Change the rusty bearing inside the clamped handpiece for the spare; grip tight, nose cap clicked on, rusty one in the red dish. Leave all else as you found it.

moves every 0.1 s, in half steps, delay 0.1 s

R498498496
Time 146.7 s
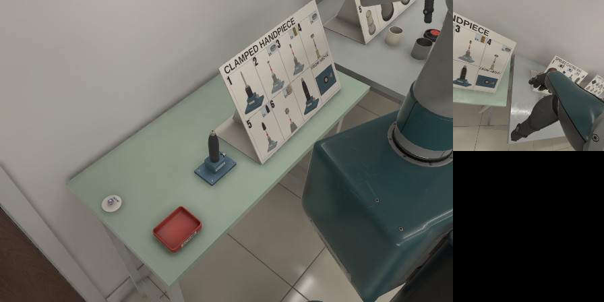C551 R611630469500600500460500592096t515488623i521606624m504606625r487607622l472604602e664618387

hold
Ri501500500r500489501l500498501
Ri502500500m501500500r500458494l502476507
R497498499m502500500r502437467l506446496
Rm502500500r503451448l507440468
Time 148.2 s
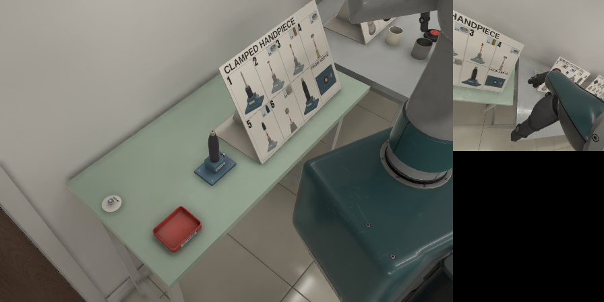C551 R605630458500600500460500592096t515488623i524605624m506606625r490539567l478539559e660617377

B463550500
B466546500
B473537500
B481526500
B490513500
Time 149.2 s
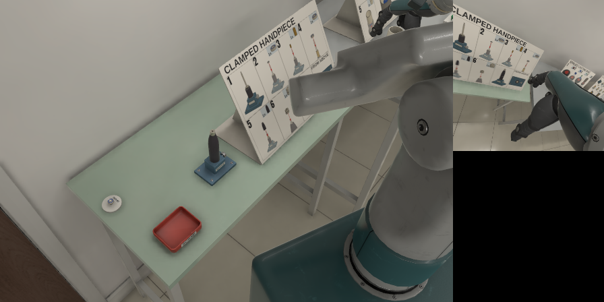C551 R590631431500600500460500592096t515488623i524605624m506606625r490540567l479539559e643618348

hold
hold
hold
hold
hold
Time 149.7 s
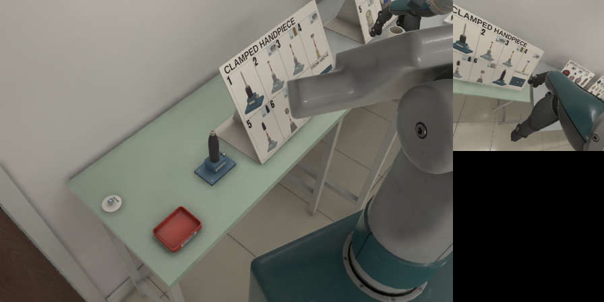C551 R590630431500600500460500592096t515488623i524605624m506606625r490540567l479539559e643618348

hold
R498506496e500510500
R498520496e500524500
R499538498e500540500
R499548498e500550500
R499558498e501556497
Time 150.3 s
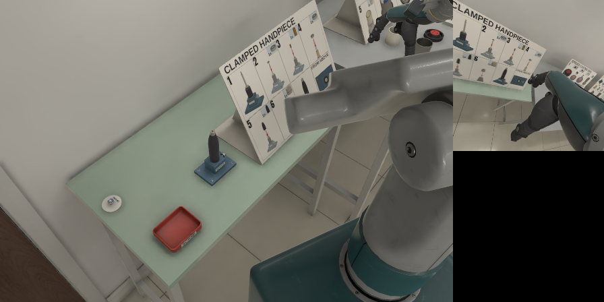C551 R590636431500600500460500592096t515488623i524605624m506606625r490540567l479539559e643622348

R497558497e501556497
R497552497e501552497
R497542497e500548500
R498542496e500548500
R498546496e500550500
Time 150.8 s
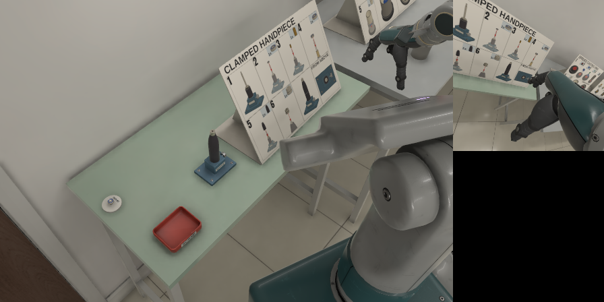C551 R589649431500600500460500592096t515488623i524605624m506606625r490540567l479539559e643634348

R499548498e500552500
R499546498e500552500
R499546498e500550500
R498540496e499548503
R498528496e499538503
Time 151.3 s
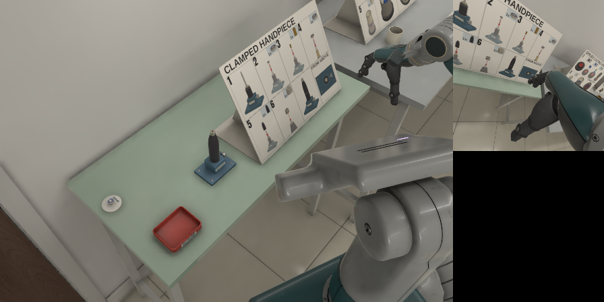C551 R590662431500600500460500592096t515488623i524605624m506606625r490540567l479539559e643647348

R497512497e499522503
Re500508500
hold
hold
hold
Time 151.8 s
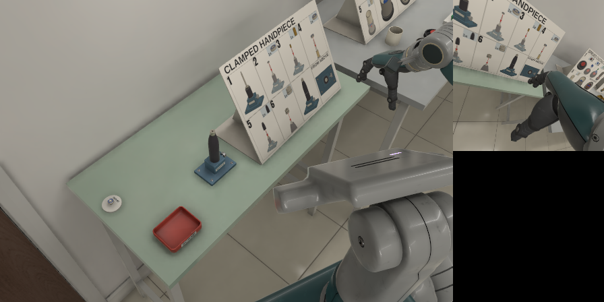C551 R589664430500600500460500592096t515488623i524605624m506606625r490540567l479539559e643652348

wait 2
R495500498
R490502498499500503500
R481504497498500505500
R472506496497500508500
R464508496497500508500
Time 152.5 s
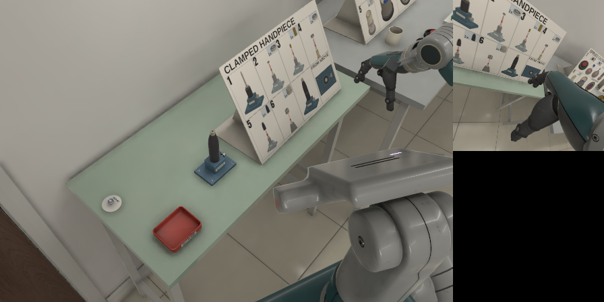C551 R588665430498600499460500592096t515488623i524605624m506606625r490540567l479539559e642653349

R455510495496500510500e487514516
R445508493494500511500e486510519
R433508491495498513500e481514523
R424506491495498513500e479516526
R415504488493496514500e471516534
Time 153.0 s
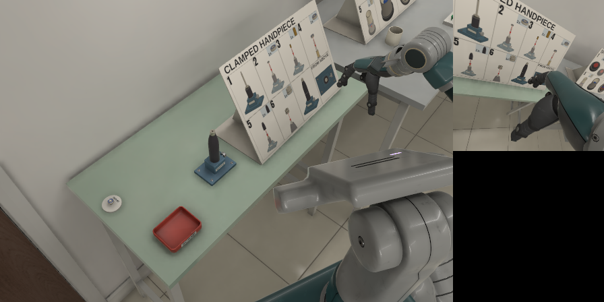C551 R576668429489599495459500591096t515488623i524605624m506606625r490540567l479539559e639657354

R406498483493494514500e468510537
R397494478493494514500e463502542
R393488473494492511500e463496542
R390484471495492509500e457490547
R388480465496490506500e453484548
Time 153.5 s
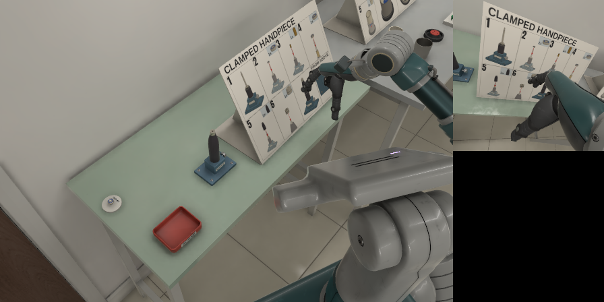C551 R552667425479597488455501589096t515488623i524605624m506606625r490540567l479539559e630659364

R390478460497490503500e454476545
R394476454498490501500e451466544
R398474450499492498500e451456543
R406474446501492497500e453452537
R415476447504494494500e453444533
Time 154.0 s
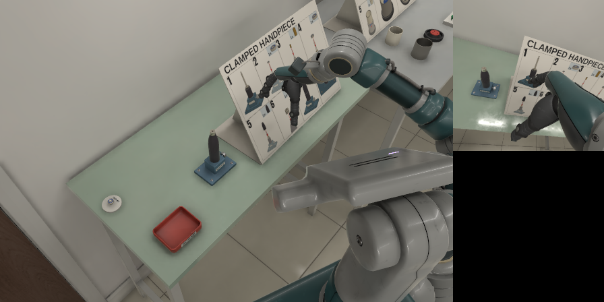C551 R524662416478596483448503585096t515488623i524605624m506606625r490540567l479539559e617652376

R426478449505494491500
R436480451507496491500
R446486455507498491500
R455488460508500488500e476404504
R466490465510502487500e484384494
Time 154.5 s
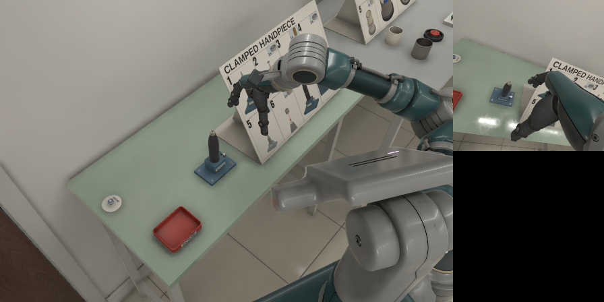C551 R507657404486598487445503583096t515488623i524605624m506606625r490540567l479539559e603642384

R477486471511504489500e486398488
R482492473509504490500e478438494
R486494482509506490500e480446493
R492496486509506492500e483454492
R495496489508504492500e488464492
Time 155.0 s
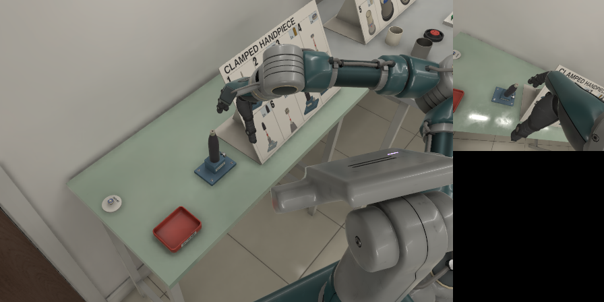C551 R501655398495600495448502585096t515488623i524605624m506606625r490540567l479539559e598620382

R498496490507504495500e491472493
R498496494505502496500e493480494
Re497490497
hold
hold
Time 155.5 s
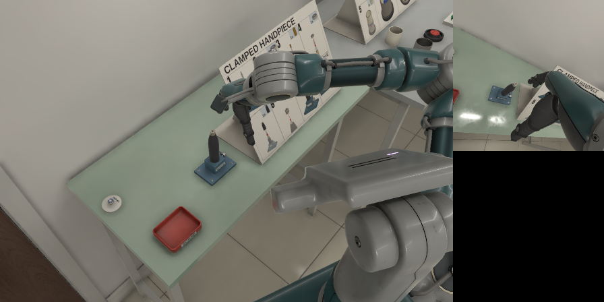C551 R500654397500600500450500587096t515488623i524605624m506606625r490540567l479539559e596613381

hold
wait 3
R498498494
R497498493
hold
hold
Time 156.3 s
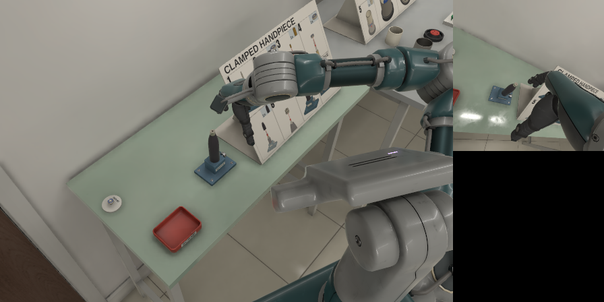C551 R500654396500600500450500587096t515488623i524605624m506606625r490540567l479539559e595613381

hold
R490506507t500505501i500492501m500495500
R479514517t500510501i500486501m500489500
R458528535t500511501i500487500m500488500
R445538549t500513500i500489500m500488500
R443540550t500512500i500488500m500488500
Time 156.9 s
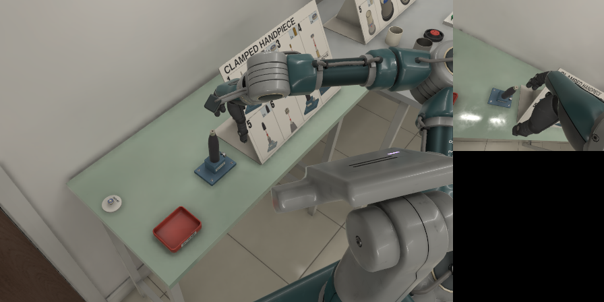C551 R496657400500600500450500587082t515497624i524592625m506596625r490540567l479539559e592615383

R454532539t500512500i500487500m500488500e455512512
R469520524t500513500i500488500m500488500
R481510512t500511500i500488500m500488500
Rt500510500i500490500m500488500
R496500502t500509500i500495500m500490500
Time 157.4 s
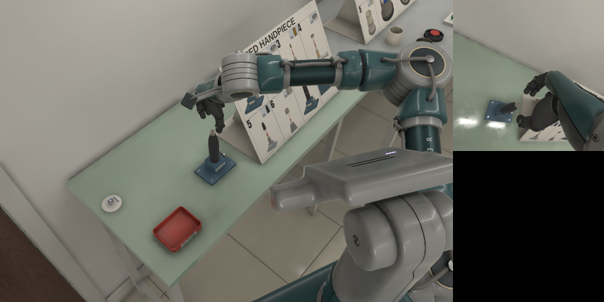C551 R486664409500600500450500587043t515517624i524573625m506577625r490540567l479539559e582617386

Rt500508500i500497500m500495500
Rt500503500m500497500
hold
R500504496t501508498i499495499m500495498r500500498l500500499
R501512497t500503499i500498499m500498499r500500499l500499500
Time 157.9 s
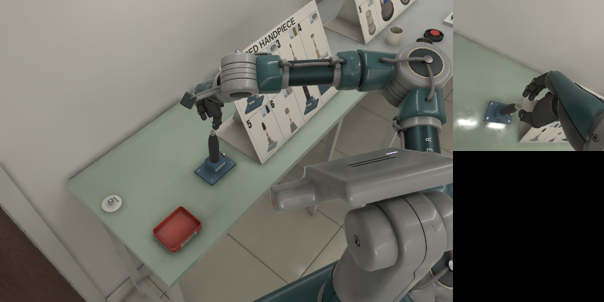C551 R486664410500600500450500587026t515525624i524566625m506567625r490540567l479539559e582618386

R501526502t499500500i500501500m500501500
R500540504t499497501r500500501l500500501
R501544502
R500538500
R499526498
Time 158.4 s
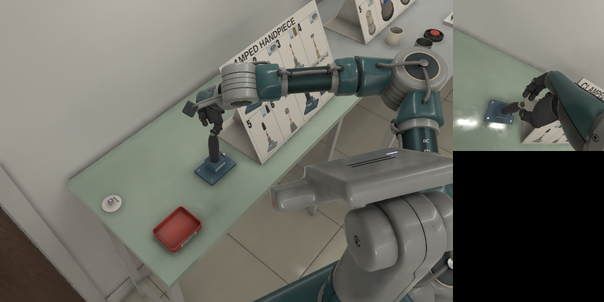C551 R486672411500600500450500587024t515527624i523566625m506566625r490540566l479539560e582621387

R499518498
R499510498
hold
hold
hold
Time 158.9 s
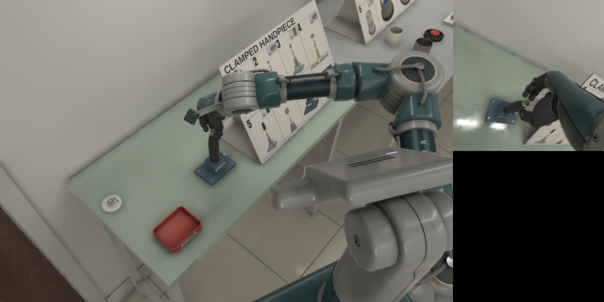C551 R486676411500600500450500587024t515527624i523566625m506566625r490540566l479539560e582624387

Rt500503500i500498500m500498500
Rt500506500i500496500m500496500
Ri500496500m500496500
Rt500505500i500495500m500496500
Rt500504500i500495500m500496500
Rt500504500i500495500m500496500
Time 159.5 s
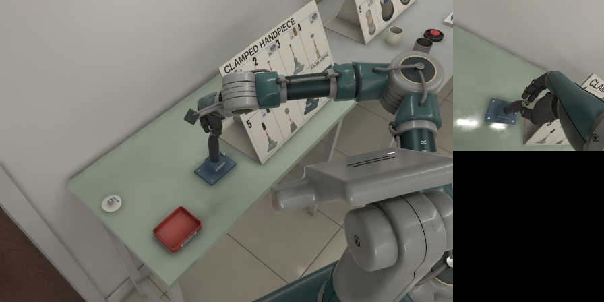C551 R486676411500600500450500587012t515534624i524560625m506561625r490540566l479539560e582624387

Rt500504500i500495500m500496500
Rt500504500i500495500m500495500
Rt500504498i500498499m500499499r500500499l500500499
Rt501510496i499496498m500497498r500500497l500500498
Rt502516493i498493496m500494496l501500497
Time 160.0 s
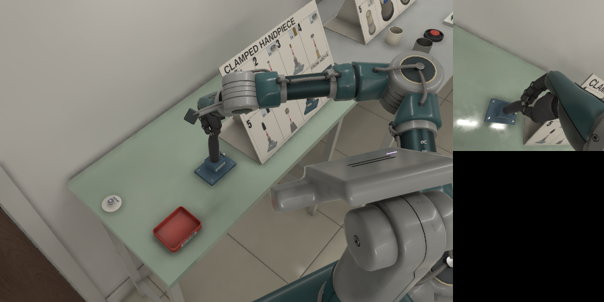C551 R486676411500600500450500587006t515536624i524556626m506558625r490540566l478539559e582624387

Rt502516494i498493497m500493497r500500497
R498498496m500492497r500500497l501501497
Rt500512496i499494498m500494497r500500497
Rt499510497i499495499m500495498r500500497l500500498
R498496496r500500497l500500498
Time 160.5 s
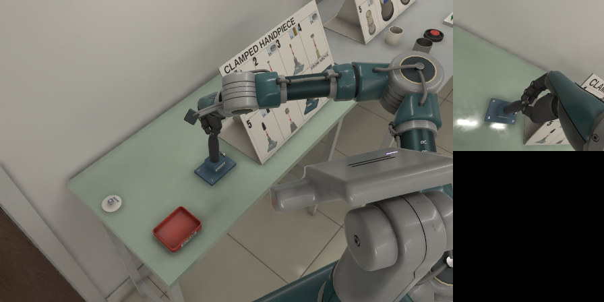C551 R486676411500600500450500587004t516538624i524556625m506558625r490540561l479540555e582624387

R498492496l500501498
R498490496i499495498r500501498l500501498
R499488498t501511496m499494497r500501498l500501498e499492498
R499488498t501513495i499494497m499493496e499492498
R498488496t501514495i498494497m499492496r500501499l500501499e499492498
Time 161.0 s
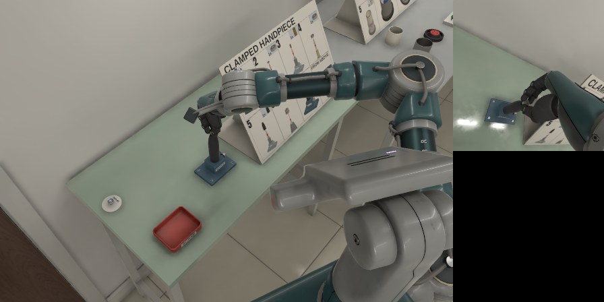C551 R486675411500600500450500587004t515538624i524555625m506558625r490541557l478541552e582623387

hold
Rr499501499
Ri499494498r499501499
R501500497
hold
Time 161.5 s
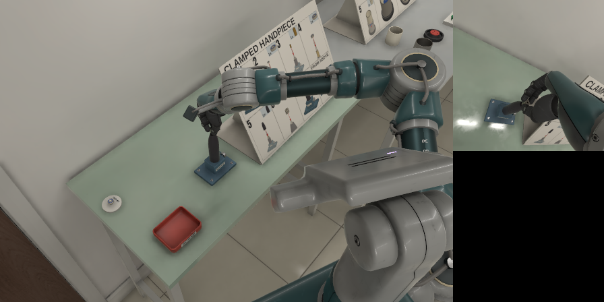C551 R486674411500600500450500587003t515539623i523555625m505558625r490542556l478542551e582622387

R501494497t501511496i499495498m500494497r500501500
R498484496t501508497i499496499m501495498
R493472499500504500500t501507498i499497499
R485464500500506500500t501506498m500496498
R466470506500510500500i499497499
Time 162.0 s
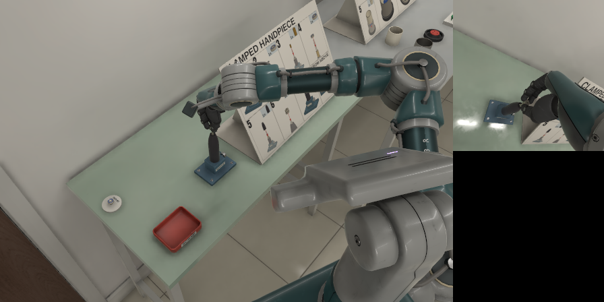C551 R486670411500600500451500587004t515538624i524556625m506559625r490543556l478542551e582621387

R438486513502514499500
R421516518502516499500t500506498i500498499
R418546517500518500500e406516503
R432574514500520500500e418528502
R446588510502520499500t501505499e425540501
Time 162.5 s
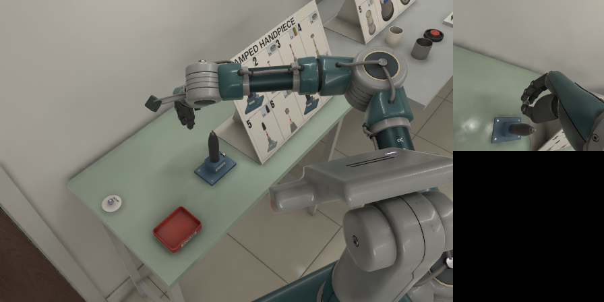C551 R470673415500600499463501593004t515538624i524556625m506558625r490543556l478542551e565620387

R459598506503520501500e438552502
R469602504501520502500i499498500e448554500
R481600501501520502500r500500501e456552499
R488594498500518500500l501500501e464550498
R492580497502516499500m500497499
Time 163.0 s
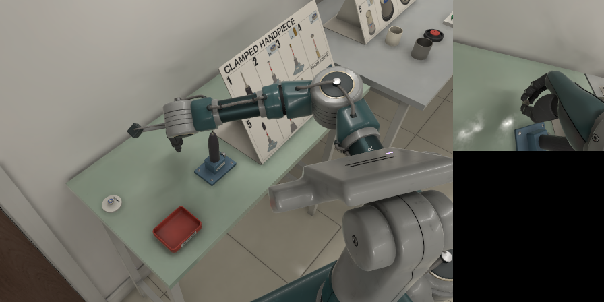C551 R461698418500600500480500598005t515537624i524556625m506558625r490543557l478542551e549631387

R497560497502514499500
R499540498501510502500
R499526498
R499518498500502500500
R499510498
